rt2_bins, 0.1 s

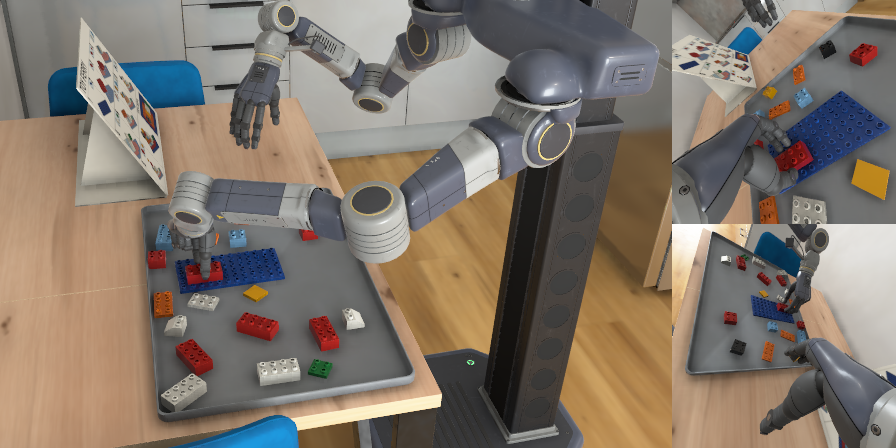R 421 -291 141, 0 0 -100, 58 82 0, 96, tips 15 -12 123, 21 106 124, 4 106 125, -13 107 122, -28 104 102. L 588 17 39, 1 0 -100, 0 100 0, 34, tips 15 -22 124, 23 -71 125, 6 -71 124, -11 -43 56, -22 -42 51. Base. Camera 663 1242 907, -21 -81 -54, -97 24 2

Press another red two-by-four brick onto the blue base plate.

0 128 128 128 128 128 128 0 128 128 128 128 128 128 128 128 128 128 128 128 128 128 128 128 128 131 128 128 128 156 128 129 128 128 128 128 128 127 128 128 128 131 128 129 130 128 128 128
